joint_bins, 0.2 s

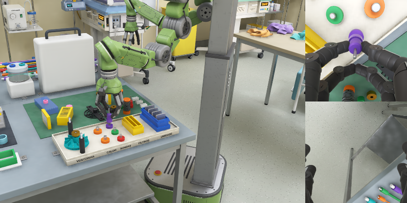R joints 0 -28 76 67 115 154 26, 443 -194 117, 0 0 -100, 1 100 0, 126, tips 18 -74 147, 18 74 147, -18 74 147, -18 -74 147. L joints 70 -9 51 71 119 148 -127, 214 582 72, -2 0 -100, 100 8 -2, 11, tips 19 12 146, 18 -15 146, -18 -5 143, -18 4 143. Torso joints 705. Base. Camera -283 1585 650, 28 -86 -43, -95 -32 3

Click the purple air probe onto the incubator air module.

128 128 128 128 128 128 128 255 128 128 128 128 128 128 128 128 128 128 128 128 128 128 124 130 131 124 131 0 128 128 128 128 128 128 128 128 128 128 128 128 128 128 128 128
